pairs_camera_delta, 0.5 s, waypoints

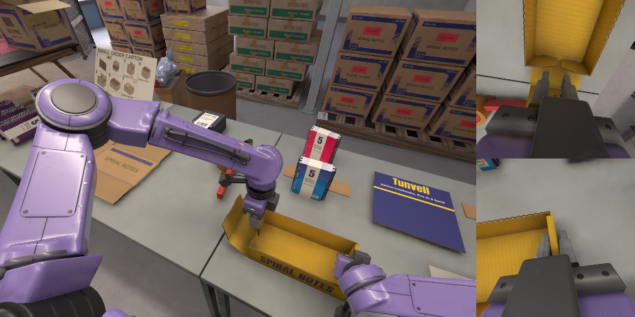R 302 276 592, 34 19 92, 90 22 -38, 17. L 51 164 614, -1 73 68, -43 61 -66, 24. Base. Head 26 43. Camera 637, 0 -74 -68

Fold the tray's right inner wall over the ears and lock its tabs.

R: position x=+0 y=-2 z=-2 rotation rx=+0.0 ry=+0.0 rz=-0.2 grip=-10 | L: position x=+0 y=+0 z=+0 | base forward=+0 left=+0 turn_left=+0.0
